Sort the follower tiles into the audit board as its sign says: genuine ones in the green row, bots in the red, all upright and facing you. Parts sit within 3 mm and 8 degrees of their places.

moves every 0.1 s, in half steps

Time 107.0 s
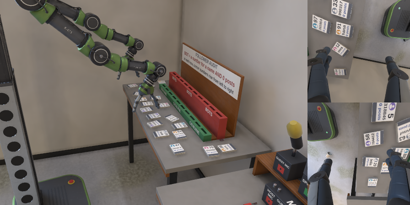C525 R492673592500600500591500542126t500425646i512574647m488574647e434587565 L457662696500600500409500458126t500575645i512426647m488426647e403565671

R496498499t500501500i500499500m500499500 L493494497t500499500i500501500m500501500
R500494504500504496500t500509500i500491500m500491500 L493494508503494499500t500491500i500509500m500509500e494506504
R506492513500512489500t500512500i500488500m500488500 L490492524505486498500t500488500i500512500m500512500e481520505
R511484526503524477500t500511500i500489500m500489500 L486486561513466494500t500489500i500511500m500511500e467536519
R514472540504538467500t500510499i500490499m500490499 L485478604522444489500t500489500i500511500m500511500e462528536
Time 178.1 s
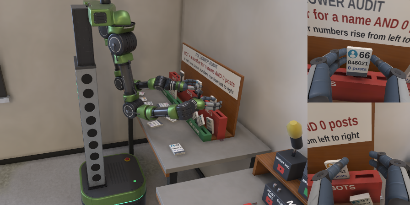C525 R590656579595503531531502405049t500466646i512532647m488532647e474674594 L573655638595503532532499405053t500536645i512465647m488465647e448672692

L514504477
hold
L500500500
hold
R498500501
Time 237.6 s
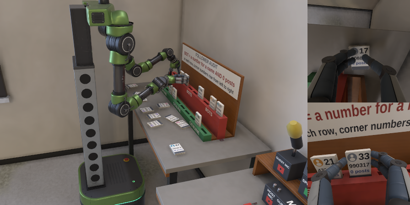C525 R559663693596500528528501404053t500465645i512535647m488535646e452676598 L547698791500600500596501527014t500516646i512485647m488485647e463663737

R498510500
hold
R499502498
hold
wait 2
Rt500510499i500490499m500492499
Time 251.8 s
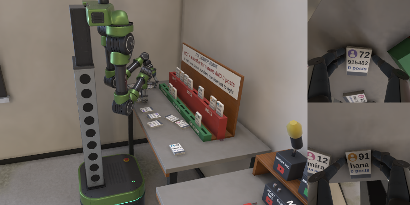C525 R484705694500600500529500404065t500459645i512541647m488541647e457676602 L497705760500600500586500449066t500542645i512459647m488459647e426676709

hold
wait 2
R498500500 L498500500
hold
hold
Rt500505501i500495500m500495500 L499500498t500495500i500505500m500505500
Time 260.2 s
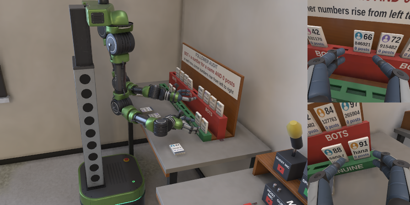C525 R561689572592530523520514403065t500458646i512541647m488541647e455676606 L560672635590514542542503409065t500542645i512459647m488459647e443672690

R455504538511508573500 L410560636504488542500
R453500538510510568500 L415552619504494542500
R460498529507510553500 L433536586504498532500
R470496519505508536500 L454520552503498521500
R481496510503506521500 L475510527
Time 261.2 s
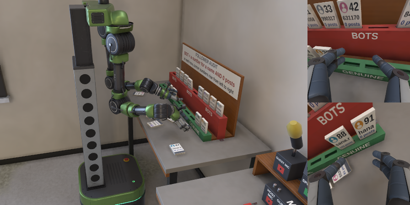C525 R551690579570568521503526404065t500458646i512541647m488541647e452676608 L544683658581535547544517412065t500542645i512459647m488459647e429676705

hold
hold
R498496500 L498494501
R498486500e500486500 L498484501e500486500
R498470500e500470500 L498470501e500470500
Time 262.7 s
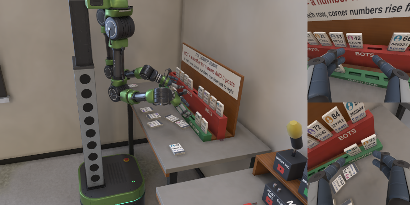C525 R551667579570568521503526404065t500458646i512541647m488541647e452654608 L544660658581535547544517412065t500542645i512459647m488459647e429655705

R498444501e500444500 L498444501e500444500
R498442501e500444500 L498444501e500444500
R498442501e500444500 L498444501e500444500
R498450500e500444502 L498450501e500444502
R498464500e498450501 L498462500e498452501
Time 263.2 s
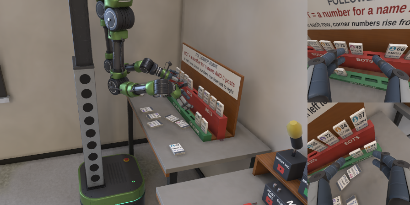C525 R551656579570568521503526404065t500458646i512541647m488541647e452643608 L544649658581535547544517412065t500542645i512459647m488459647e429643705

hold
R498490501
hold
hold
hold
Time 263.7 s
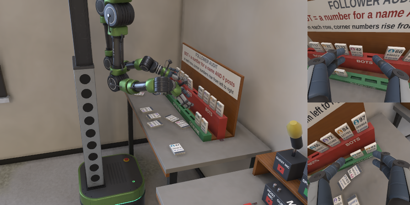C525 R551654579570568521503526404065t500458646i512541647m488541647e452639608 L544646658581535547544517412065t500542645i512459647m488459647e429639705

hold
hold
B499501500
B492507500
L495498503 B482517500
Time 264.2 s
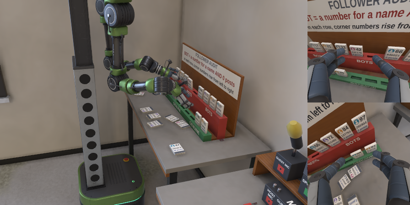C525 R551654579570568521503526404065t500458646i512541647m488541647e450639609 L544647658581535547544517412065t500542645i512459647m488459647e428639705

B471528499
B464534499
B462536500
B466532500
B475523499
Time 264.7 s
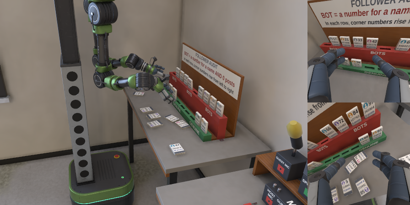C525 R526652591571567520503526403065t500458646i512541647m488541647e428639620 L519646670581535547544516412065t500542645i512459647m488459647e405639717

B488512499
hold
hold
hold
hold
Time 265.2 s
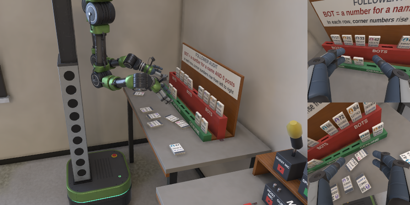C525 R525654591570568521503526404065t500458646i512541647m488541647e425639622 L518647671581536547544517412065t500542645i512459647m488459647e402639718

hold
hold
hold
hold
hold
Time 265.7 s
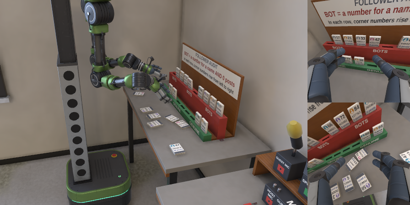C525 R524653592571568521503526404065t500458646i512541647m488541647e424639622 L517646671581535547544517412065t500542645i512459647m488459647e402639718

hold
hold
hold
R498506508501504504500 L489506512499502506500
R504516516501512513500 L479518526496506516500
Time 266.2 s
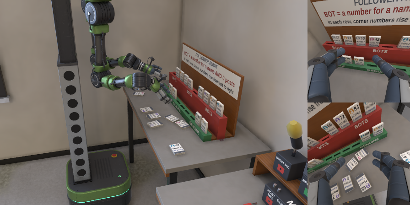C525 R524654592570568520502526404065t500458646i512541647m488541647e424639622 L517646672581536547544517412065t500542645i512459647m488459647e401639719

R513534532502524525500 L460540552489512534500
R519548548503534538500 L440558576485518552500
R523560559505540547500 L425570595482524566500
R524566562506544551500 L417578603478528571500
R526570562506546553500 L415582605478530575500
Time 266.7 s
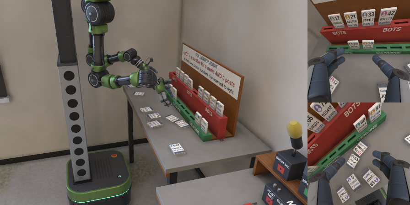C525 R528664600554584509475526407065t500458646i512541647m488541647e421639622 L506659686568565534526521406065t500542645i512459647m488459647e391639726

R528574562506548553500 L415586603478530575500
R528578561506548553500 L416588599476530574500
R528582561506548553500 L418592599476530574500
R528590561504546552500 L420600598478528573500
R527596558505544548500 L425604595478526571500
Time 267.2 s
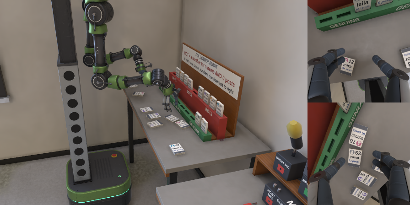C525 R533681612520598500439512422065t500458646i512541647m488541647e427640617 L489678706531594511497512401065t500542645i512459647m488459647e387639723

R523592549505536540500 L434606583483522562500
R516582535504528528500 L448598568486518550500
R507560520502516517500 L465576543
R500538508 L480550522496506517500
R497518503 L490526508
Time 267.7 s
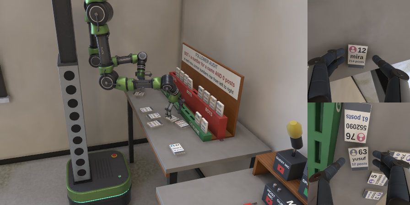C525 R536696619500600500425500434065t500458646i512541647m488541647e436639616 L479696718501600499484500401065t500542645i512459647m488459647e395640722

hold
hold
hold
hold
hold
hold
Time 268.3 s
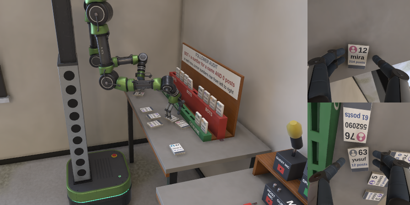C525 R536697619500600500424500434065t500458646i512541647m488541647e437639616 L479697719500600500483500401065t500542645i512459647m488459647e396640722

hold
hold
L499500498
hold
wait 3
R500512502500502498500 L500512502
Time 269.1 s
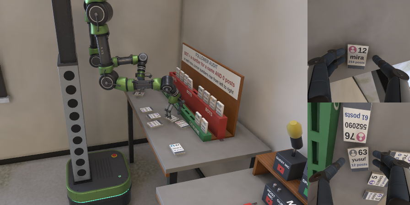C525 R536697619500600500424500434065t500458646i512541647m488541647e437639616 L479698718500600500483500401065t500542645i512459647m488459647e396640722

R499526504 L499526504502500499500
R499536504 L497536503
R499536504 L497536503
R498528501 L498530501
R498520501 L498520500
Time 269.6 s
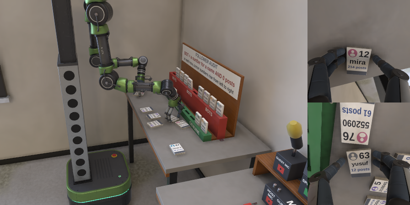C525 R536704619500600500424500435065t500458646i512541647m488541647e437639616 L479704719500600501483501401065t500542645i512459647m488459647e396640722

L498512500
hold
hold
R500500500
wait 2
R498500501t500505500i500495500m500495500 Lt500495500i500505500m500505500
L496500501
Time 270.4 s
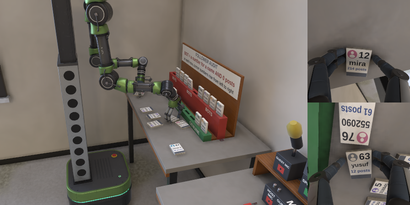C525 R536705619500600500424500435065t500459646i512541647m488541647e437639616 L479705719501600501483501401065t500542645i512460647m488460647e396640722

Rt500505500
Rt500505500i500495500m500495500 Lt500495500i500505500m500505500
Rt500504500i500495500m500495500 Lt500495500i500505500m500505500
Rt500501500i500495500m500495500 Li500503500m500503500
Rt500505499i500497499m500497499 Lt500487497i500510498m500510498
R498496500t500514497i500490499m500490499 L498498500t500479495i500516497m500516497
R498484500t500522494i500485497m500485497 L500484500i500517497m500517497
